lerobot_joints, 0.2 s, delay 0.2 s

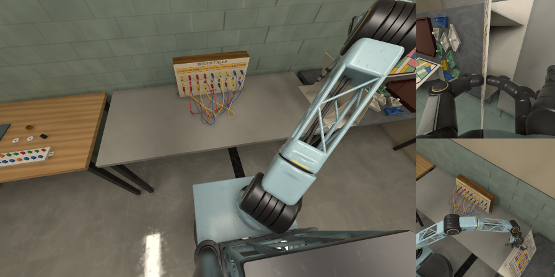R joints 44 44 0 66 -24 52 -123, 657 -698 249, 1 -46 -89, -3 89 -46, 1, tips 0 -15 159, 30 125 157, 0 9 161, -30 124 157. Torso joints 496. Base. Camera 8 193 782, 52 -8 -85, -14 -99 0
{"j1.pos": 43.8, "j2.pos": 44.0, "j3.pos": 0.0, "j4.pos": 66.4, "j5.pos": -24.5, "j6.pos": 52.3, "j7.pos": -123.2, "grip.pos": 1, "thumb_x.pos": 0.0, "thumb_y.pos": -15.1, "thumb_z.pos": 158.5, "index_x.pos": 30.3, "index_y.pos": 124.5, "index_z.pos": 156.8, "middle_x.pos": 0.0, "middle_y.pos": 9.1, "middle_z.pos": 160.8, "ring_x.pos": -30.3, "ring_y.pos": 124.2, "ring_z.pos": 157.3, "t1.pos": 495.6, "forward.pos": 0.0, "left.pos": 0.0, "turn_left.pos": 0.0}

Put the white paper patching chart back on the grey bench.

{"j1.pos": 48.5, "j2.pos": 50.0, "j3.pos": 4.2, "j4.pos": 51.8, "j5.pos": -19.3, "j6.pos": 63.8, "j7.pos": -131.5, "grip.pos": 0, "thumb_x.pos": 0.0, "thumb_y.pos": -8.1, "thumb_z.pos": 153.9, "index_x.pos": 30.3, "index_y.pos": 118.1, "index_z.pos": 162.3, "middle_x.pos": 0.0, "middle_y.pos": -4.6, "middle_z.pos": 152.2, "ring_x.pos": -30.3, "ring_y.pos": 118.2, "ring_z.pos": 162.3, "t1.pos": 495.5, "forward.pos": 0.1, "left.pos": 0.0, "turn_left.pos": 0.0}
